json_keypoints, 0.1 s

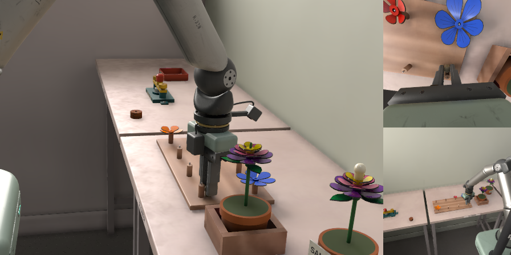R 491 139 879, 0 0 -100, 26 -97 0, 15. Camera 224 -749 1312, 23 92 -32, 97 -23 4
{"arm": {"points": [491.0, 139.4, 998.8, 486.3, 156.1, 878.7, 495.5, 122.3, 878.8]}}

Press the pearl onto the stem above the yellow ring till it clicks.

{"arm": {"points": [491.1, 139.9, 998.7, 486.7, 155.4, 878.7, 495.1, 124.1, 878.8]}}
